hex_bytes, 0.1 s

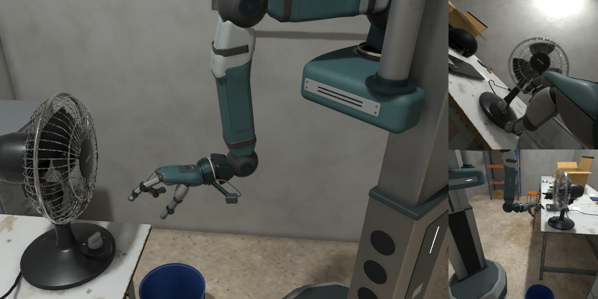R -167 573 758, -66 73 -19, -70 -68 -19, 51, tips 16 2 124, 15 92 126, 6 43 74. Camera 692, 0 49 87, 100 -1 0

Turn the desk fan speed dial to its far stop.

done
